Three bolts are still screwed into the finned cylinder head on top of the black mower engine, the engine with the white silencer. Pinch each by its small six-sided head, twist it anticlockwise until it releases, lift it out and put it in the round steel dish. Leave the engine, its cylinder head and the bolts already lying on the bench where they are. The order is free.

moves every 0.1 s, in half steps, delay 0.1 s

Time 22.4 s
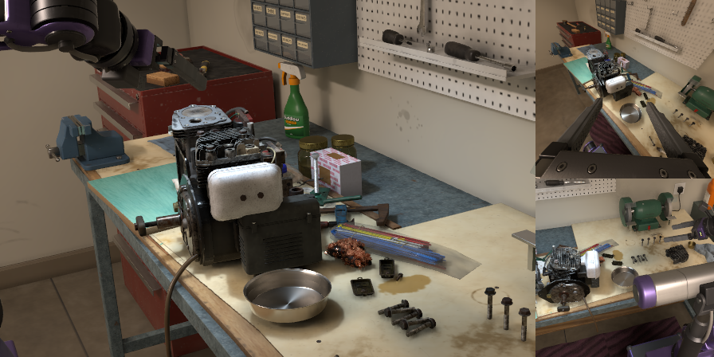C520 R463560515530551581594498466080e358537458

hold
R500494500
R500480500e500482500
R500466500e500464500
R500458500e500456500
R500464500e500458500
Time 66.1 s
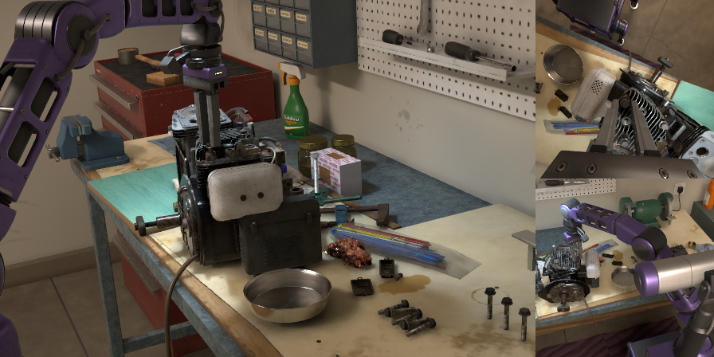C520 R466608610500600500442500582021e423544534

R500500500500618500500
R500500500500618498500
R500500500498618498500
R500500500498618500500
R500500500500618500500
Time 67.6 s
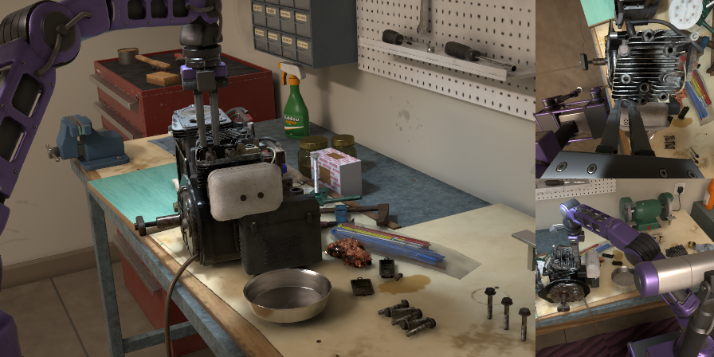C520 R466608610500600500597500525012e416545539

R500500500502382500500e509496491
R500500500502382502500
R500500500500382502500
R500500500502382502500
R500500500502382502500
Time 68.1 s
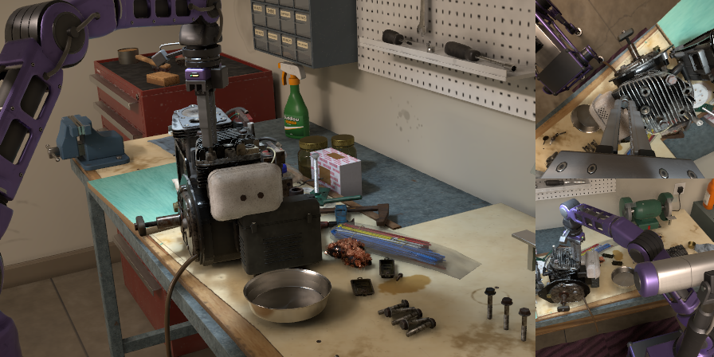C520 R466608610500600500522500597012e419544537

R500500500502382500500
R500500500500382500500
R500500500500382502500
R500500500502382502500
R500500500502382502500
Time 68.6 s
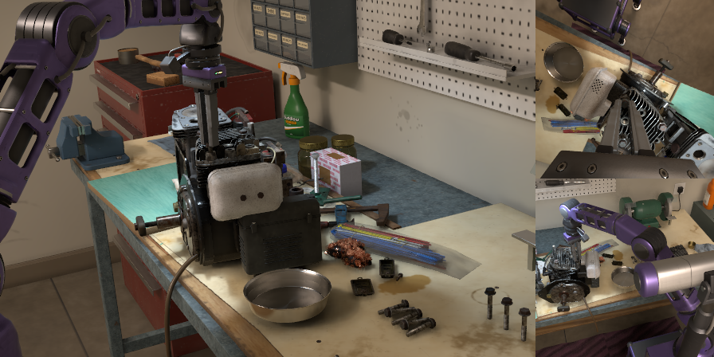C520 R466608610500600500423500564012e424544534

R500500500502382500500
R500500500502382500500
R500500500502382502500
R500500500502382502500
R500500500502382502500
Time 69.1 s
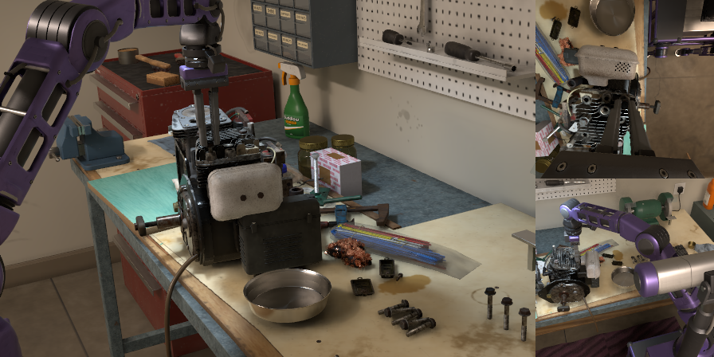C520 R466608610500600500408500461012e428544531

R500500500502382500500
R500500500502382500500
R500500500502382500500
R500500500502384502500
R500500500502398502500
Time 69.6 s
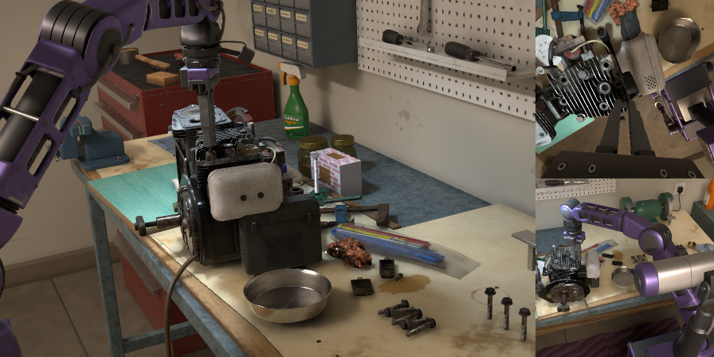C520 R466608610500600500493500400012e433545529

R500500500502420500500
R500500500500454500500
R500500500500484500500
hold
hold
